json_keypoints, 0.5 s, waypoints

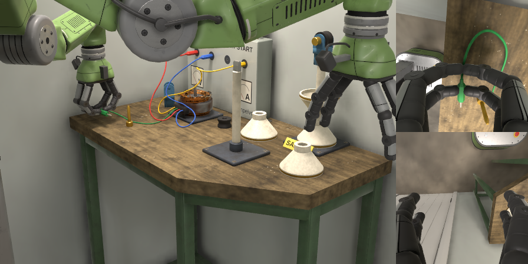R 404 -334 175, 0 0 -100, 0 100 0, 126, tips 18 -74 147, 18 74 147, -18 74 147, -18 -74 147. L 342 422 28, 0 1 -100, 99 15 0, 0, tips 18 7 130, 18 -5 130, -18 -11 129, -18 10 129. Base. Camera -228 -788 451, 56 76 -34, 80 -60 -1
{"right": {"points": [404.5, -334.5, 294.6, 404.3, -407.5, 174.6, 404.4, -261.4, 174.6], "thumb": [18.4, -73.8, 146.7], "index": [18.4, 73.6, 146.7], "middle": [-18.4, 73.6, 146.7], "ring": [-18.4, -73.6, 146.7]}, "left": {"points": [342.1, 421.7, 148.4, 352.3, 423.9, 28.4, 332.5, 420.9, 28.3], "thumb": [18.0, 6.8, 130.4], "index": [18.4, -5.0, 130.5], "middle": [-18.4, -11.0, 129.1], "ring": [-18.4, 10.2, 129.1]}, "base": [0.0, 0.0, 0.000]}

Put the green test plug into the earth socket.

{"right": {"points": [404.6, -334.6, 294.5, 404.4, -407.7, 174.5, 404.5, -261.6, 174.4]}, "left": {"points": [356.6, 412.8, 218.0, 366.1, 415.4, 98.0, 346.6, 410.6, 98.1], "thumb": [18.1, -13.6, 112.9], "index": [18.4, 25.4, 102.0], "middle": [-18.4, 17.5, 106.4], "ring": [-18.4, -18.8, 105.5]}}
